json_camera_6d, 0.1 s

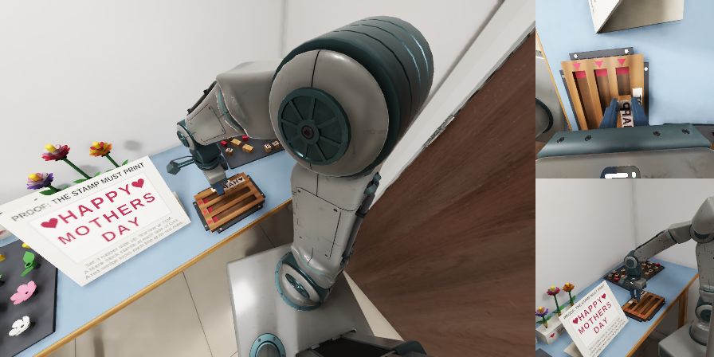R -163 31 588, 0 62 78, -56 -65 52, 23. Camera 530, 0 -62 -79
{"arm": {"position": [-0.163, 0.031, 0.588], "rotation": [-0.828, 0.437, -0.350, -0.560, -0.648, 0.516], "gripper": 0.023}}

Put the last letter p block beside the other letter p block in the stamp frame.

{"arm": {"position": [-0.162, 0.034, 0.596], "rotation": [-0.829, 0.437, -0.350, -0.560, -0.648, 0.516], "gripper": 0.000}}
